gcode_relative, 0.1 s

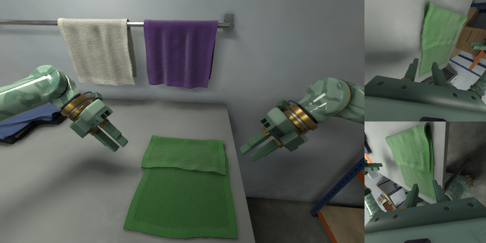R 527 -143 918, -12 65 -75, 12 -74 -66, 35. L 528 213 916, -13 -64 -76, -12 -75 65, 35. Base. Head 5 38. Camera 210 8 1257, 78 7 -62, 9 -100 0

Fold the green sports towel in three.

T1 G91 G1 X-0.8 Y0.8 Z0.3 A0.0 B0.5 C-0.6 S55.5
T2 G91 G1 X-1.4 Y-0.3 Z0.0 A0.1 B-0.5 C-0.2 S55.1
